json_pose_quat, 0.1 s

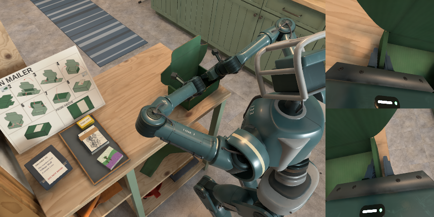R 477 -118 882, 66 -3 -75, 2 -100 6, 20. L 481 98 875, 60 0 -80, -1 -100 0, 13. Base. Camera -89 662 1761, 48 -41 -77, -67 -75 -2
{"right": {"position": [0.477, -0.118, 0.882], "rotation": [0.025, 0.936, 0.019, 0.352], "gripper": 0.020}, "left": {"position": [0.481, 0.098, 0.875], "rotation": [0.001, 0.949, -0.003, 0.314], "gripper": 0.013}, "base": [0.000, 0.000, 0.000]}

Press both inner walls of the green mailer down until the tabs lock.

{"right": {"position": [0.478, -0.120, 0.869], "rotation": [0.028, 0.936, 0.019, 0.350]}, "left": {"position": [0.482, 0.099, 0.868], "rotation": [-0.002, 0.948, -0.002, 0.319]}}
